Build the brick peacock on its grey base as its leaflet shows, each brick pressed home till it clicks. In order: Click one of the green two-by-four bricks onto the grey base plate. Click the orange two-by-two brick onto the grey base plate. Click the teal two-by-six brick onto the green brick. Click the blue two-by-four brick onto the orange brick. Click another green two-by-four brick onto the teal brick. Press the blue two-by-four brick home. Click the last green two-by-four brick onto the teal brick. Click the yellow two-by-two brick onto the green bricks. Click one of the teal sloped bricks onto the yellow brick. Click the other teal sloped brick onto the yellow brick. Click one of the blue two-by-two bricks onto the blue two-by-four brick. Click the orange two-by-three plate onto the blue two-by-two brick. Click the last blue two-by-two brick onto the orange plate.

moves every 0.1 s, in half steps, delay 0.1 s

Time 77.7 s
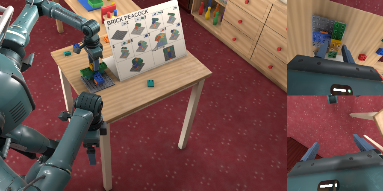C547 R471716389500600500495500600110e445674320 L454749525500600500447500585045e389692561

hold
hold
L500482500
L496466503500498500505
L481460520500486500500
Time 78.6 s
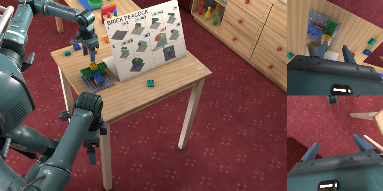C547 R471716389500600500495500600110e445674320 L447742532500600500430500572050e378692562

L432528571500434500500e405524481
L432528571500434500500
L432528571500434502500
L432528571500434502500
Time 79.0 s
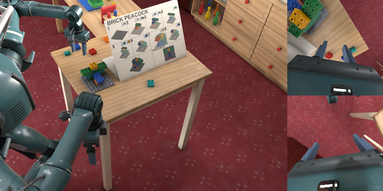C547 R471716389500600500495500600110e445674320 L432747547500600500405500531050e358697558

L437526566500434500500
L444524559500434500500e446508473
L454518549502436500500e464514478
L468512534502448500500
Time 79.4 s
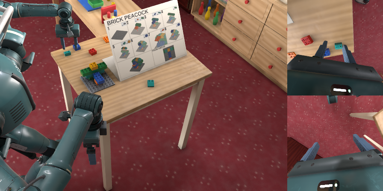C547 R471716389500600500495500600110e445674320 L419753561500600499402500482050e345698552

L480508522500462500500
L490506510500480502500
hold
hold
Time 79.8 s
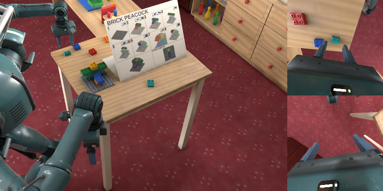C547 R471716389500600500495500600110e445674320 L414755567500600499411500455050e341699550

hold
hold
L498516500
L498532502
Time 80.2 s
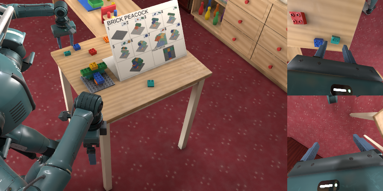C547 R471716389500600500495500600110e445674320 L414755567500600500411500455050e341699550

L498542502
L500540500
L500532500
L500522500
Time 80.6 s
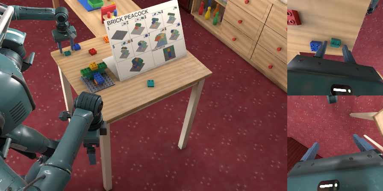C547 R471716389500600500495500600110e445674320 L413763567499600500411499455050e341699550

L500512500
hold
hold
L500500500500500500460
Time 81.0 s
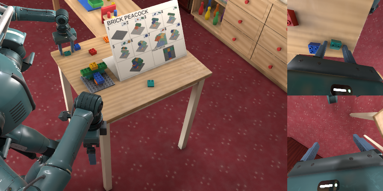C547 R471716389500600500495500600110e445674320 L413765567500600500411500455050e342699550

L500500500500500500460
L500500500500500500460
L500500500500500500464
hold
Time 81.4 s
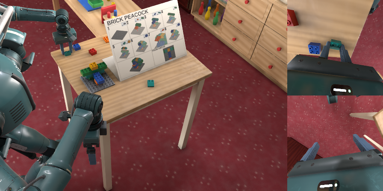C547 R471716389500600500495500600110e445674320 L413765567500600500411500455031e342699550

hold
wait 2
L500480500500504500500e495508497
L502460498500514500500
L512438490500532500500
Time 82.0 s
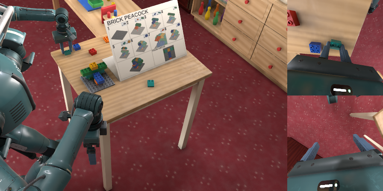C547 R471716389500600500495500600110e445674320 L413764567500600500410500456031e341699550

L524424477500548500500
L539428456500556500500
L547442436498558500500e543500523
L553460421498558500500
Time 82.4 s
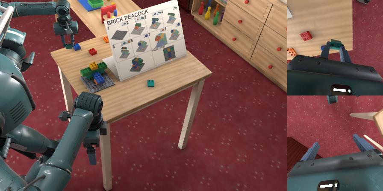C547 R471716389500600500495500600110e445674320 L419748560500600500400500490031e344698552

L556472415500558500500
L557480412500558500500
L562482416500558500500
L569482422498558500500
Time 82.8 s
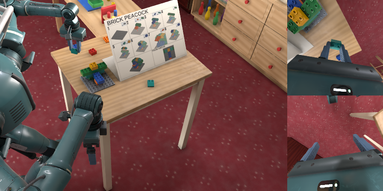C547 R471716389500600500495500600110e445674320 L431742542500600500406500533031e357696557

L577482433498558500500
L587484452498556500500
L594488469500556500500
L587498486500550498500
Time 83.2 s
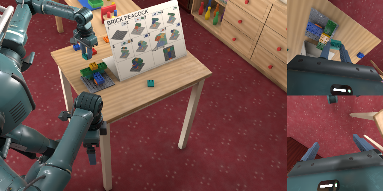C547 R471716389500600500495500600110e445674320 L449739530499600500427499569031e379692562

L571508497500540498500
L539518503500524500500
L514522501
L502516502
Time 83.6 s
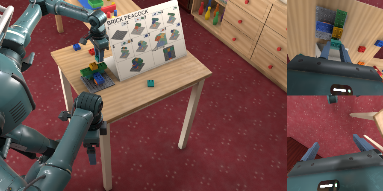C547 R471716389500600500495500600110e445674320 L461741529499600500447499585031e394691561

hold
hold
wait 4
L500510500
L500522500
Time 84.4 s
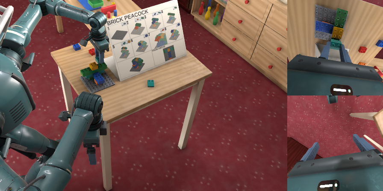C547 R471716389500600500495500600110e445674320 L461742529499600500446499584031e394691561

L498524500
L498518498
L498514498500500498500
L500512500
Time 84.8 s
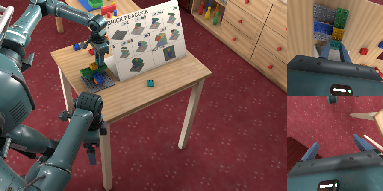C547 R471716389500600500495500600110e445674320 L461746529499600500446499584031e394692561

L500510500
L500510500
L498512500
L498516500
